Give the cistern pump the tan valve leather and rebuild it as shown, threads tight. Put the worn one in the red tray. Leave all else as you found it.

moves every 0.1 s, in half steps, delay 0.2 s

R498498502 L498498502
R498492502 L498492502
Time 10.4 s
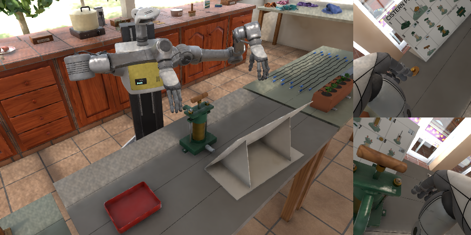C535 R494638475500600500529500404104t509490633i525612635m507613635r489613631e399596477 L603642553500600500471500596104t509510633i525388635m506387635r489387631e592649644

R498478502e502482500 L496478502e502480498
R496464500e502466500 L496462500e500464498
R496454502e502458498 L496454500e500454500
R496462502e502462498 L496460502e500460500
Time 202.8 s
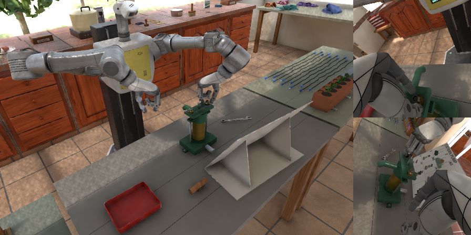C535 R470629448500600501598500518012t515531635i517571636m507547580r489543571e360584457 L530639479500600500599500487009t516467635i516430636m506453580r489457571e545598558

Lt501497500i501506500
L498498502500498500500t500500499i500506500
L498498504500490500500t501495499i500504499
L500500504500478500500t501489497i501508497m500500498r500500498
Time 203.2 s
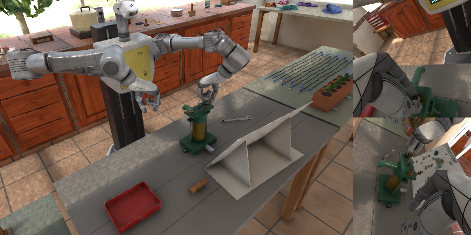C535 R470629448500600500598500518012t515531635i517571636m507547580r489543571e360584457 L530639479500600500599500486002t516463635i518436636m506453580r489457571e545598557

L500500504500464500500t502483495i502512495m501500496r500500497
L500498504498450500500t502483494i502513495r500500497
L500498504498426500500t502483494m500500497r500500497e544482573
L500498504498404500500t502484495m500500497r500500497
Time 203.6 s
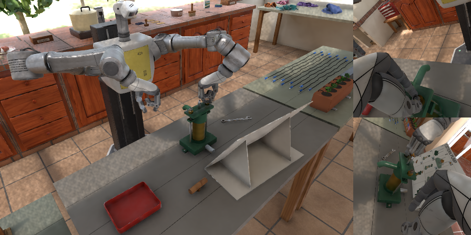C535 R470629448500600501598500518012t515531635i517571636m507547580r489543571e360584457 L530639479500600500600500505001t516462635i517438636m507453578r489457569e548598561

L498496504498392500500t501485495m500500497r500500497
L498498504498392500500t501485495i502513495m500500497r500500497e519438587
L498498504498396500500t501485495m500500497r500499497
L496498504496402500500t501484495m500500497r500499497
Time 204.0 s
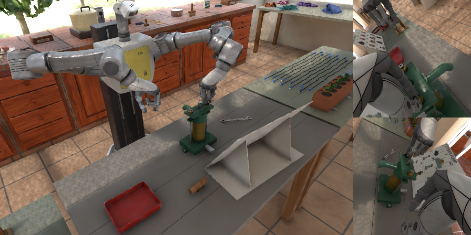C535 R470629448500600501598500518012t515531635i517571636m507547580r489543571e360584457 L531640479501600501574499567000t516462634i517438635m507453574r489456565e557592578

L496498502496406500500t501484495m500500497r500499497e464406527
L496498504496408500500t501484495m500500497r500499498
L496498504498406498500t501484495m500499497
L496498502500398498500t501484495r500498499
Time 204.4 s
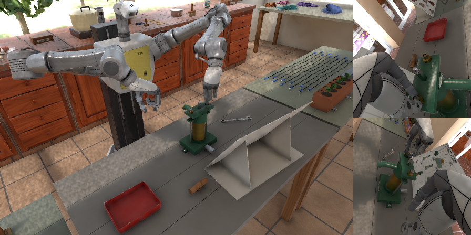C535 R471629448500600501598500518012t515531635i517571636m507547580r489543571e360584457 L531639479500600501514499599001t516462635i517438635m507452570r489455562e554574589

L496498500500392498500t501485495e450462448
L496498500498392498500t501485495
L496498500498390496500t501485495e430468419
L498498500500390498500t501485495
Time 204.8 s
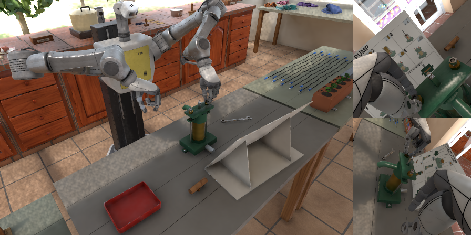C535 R471629448500600500598500518012t515531635i517571636m507547580r489543571e360584457 L531639480499600501445499583001t517461634i517437635m507451568r489453560e545563585

L498498498502390498500t501485495e414484404
L498498498502390498500t501485495
L498498500504390496500t501485495
L498498500504390498500t501485495e419524406
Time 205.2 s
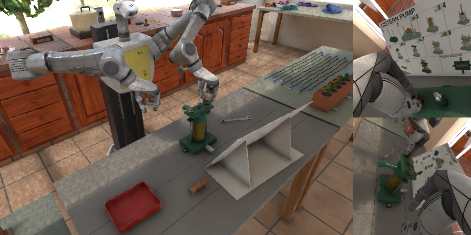C535 R470629448500600500598500518012t515531635i517571636m507547580r489543571e360584457 L531639480498600499402499521001t517461634i517438635m507451568r489453560e531558570

L498498500502390498500t501485495
L498498500502390498500t501485495e435552417
L500498502502406498500t500486495e446554430
L498498500502446500500t500486495
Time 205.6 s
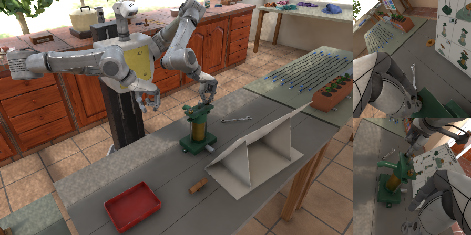C535 R470629448500600500598500518012t515531635i517571636m507547580r489543571e360584457 L530639480499600499416499446000t517461634i517437635m507451568r489453560e516561553

Lt500486496
Lt500487496i503515495
Lt500487496
Lt500492497i502509497
